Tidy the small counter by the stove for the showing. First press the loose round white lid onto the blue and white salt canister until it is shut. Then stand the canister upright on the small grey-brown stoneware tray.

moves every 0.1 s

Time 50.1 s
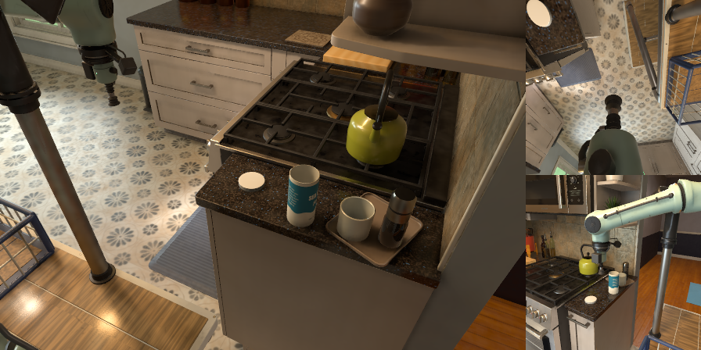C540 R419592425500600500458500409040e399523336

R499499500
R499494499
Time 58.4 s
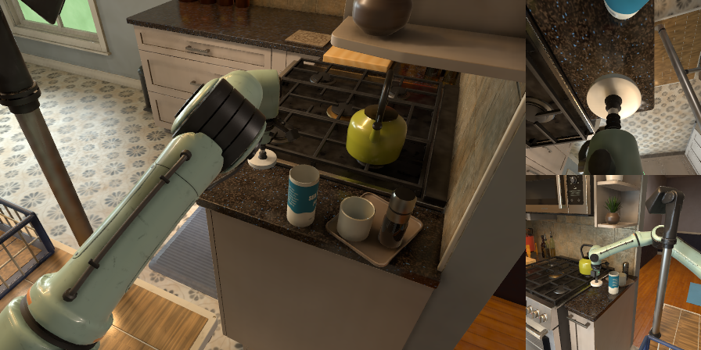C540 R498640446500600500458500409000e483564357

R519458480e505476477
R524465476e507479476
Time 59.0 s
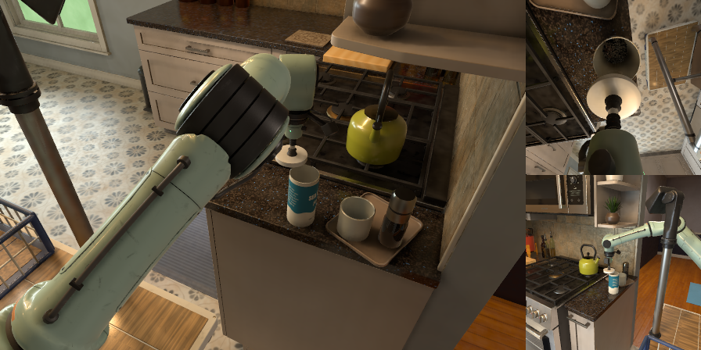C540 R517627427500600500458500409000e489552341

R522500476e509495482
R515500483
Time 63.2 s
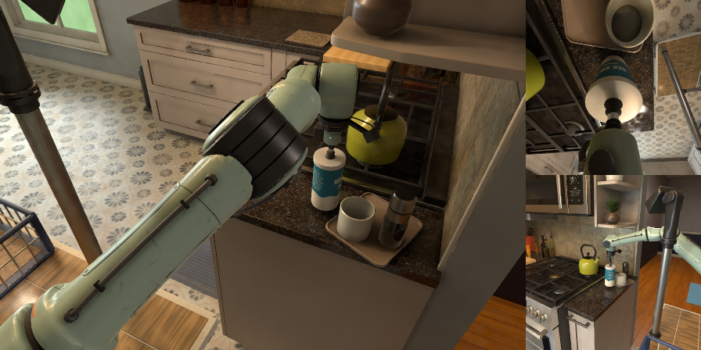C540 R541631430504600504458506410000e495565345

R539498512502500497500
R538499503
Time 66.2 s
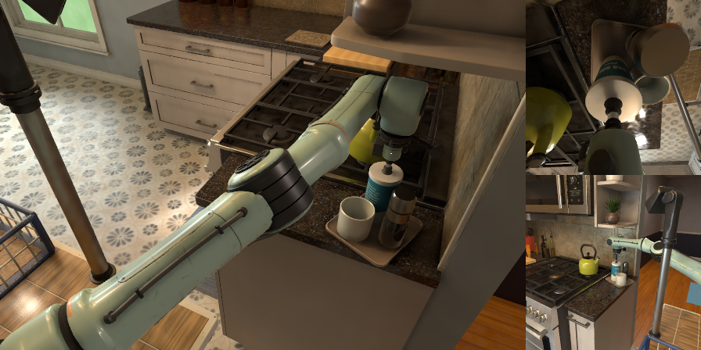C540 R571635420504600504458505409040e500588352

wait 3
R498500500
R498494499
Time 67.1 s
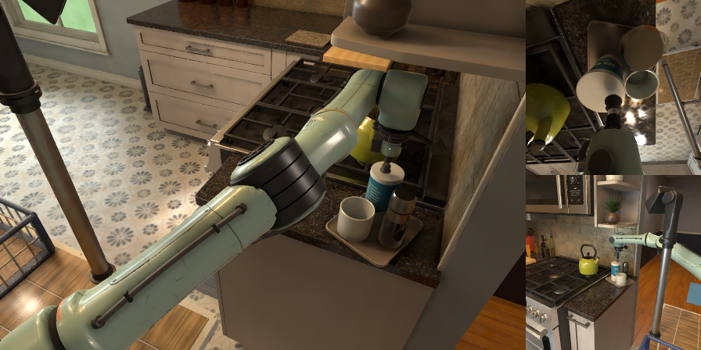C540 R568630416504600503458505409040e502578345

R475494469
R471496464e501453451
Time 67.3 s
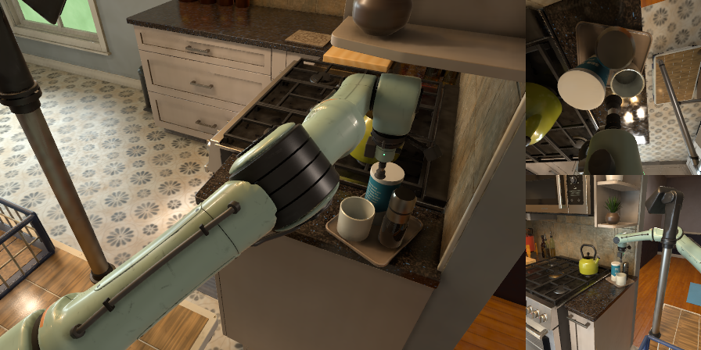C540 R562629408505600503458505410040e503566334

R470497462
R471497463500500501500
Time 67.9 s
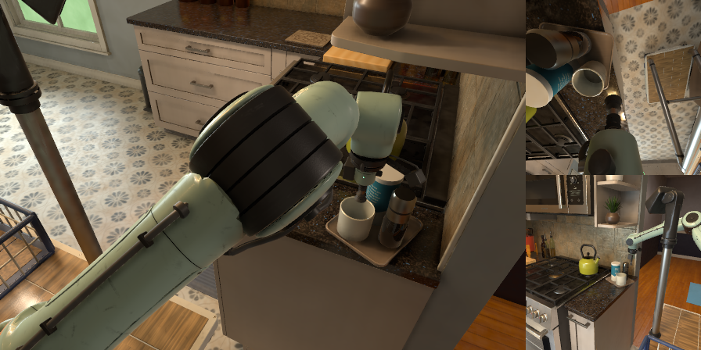C540 R548628390504600504458505410040e498546314

R497498498
hold
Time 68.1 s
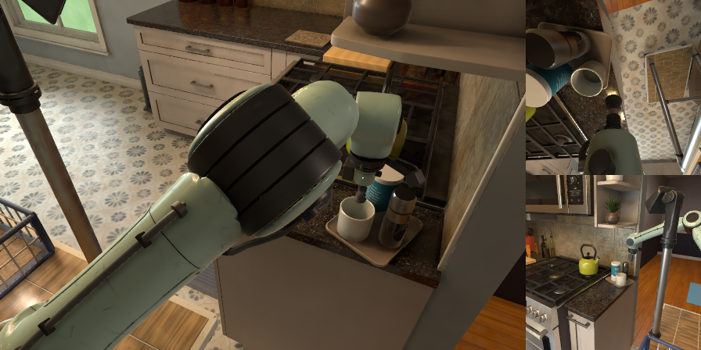C540 R548628390504600504458505410040e498545314

hold
hold
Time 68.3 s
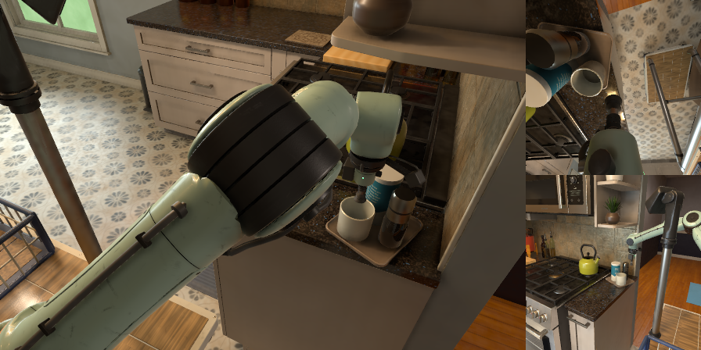C540 R548628390504600504458505410040e498545314

hold
R499498500
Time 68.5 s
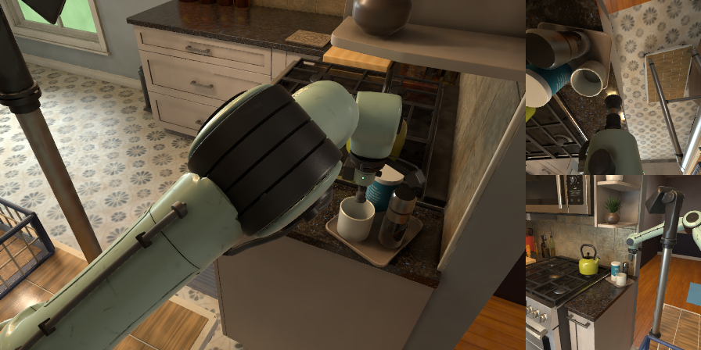C540 R548628390504600503458505410040e498545314

hold
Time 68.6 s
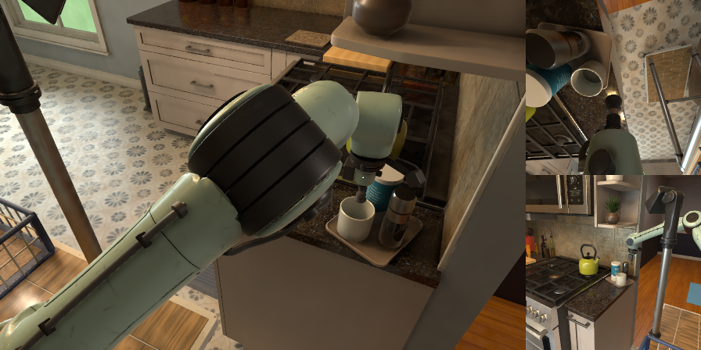C540 R548628390504600503458505410040e498545314

R498498500
hold
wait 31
done
